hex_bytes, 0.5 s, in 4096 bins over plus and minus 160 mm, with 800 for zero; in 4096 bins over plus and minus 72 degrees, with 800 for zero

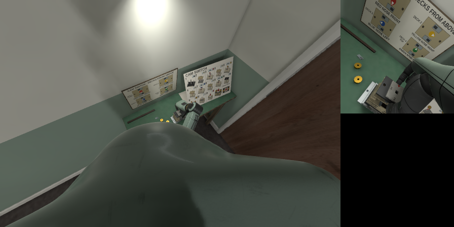R 79 864 450, 0 100 1, -51 0 86, 35, tips 19 19 149, 19 92 150, 8 53 77, -13 50 69. Camera 965, 0 89 45, 100 0 0

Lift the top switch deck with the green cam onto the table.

8048008088027FF600D3A80080080080080080080080D7F780080A7EE
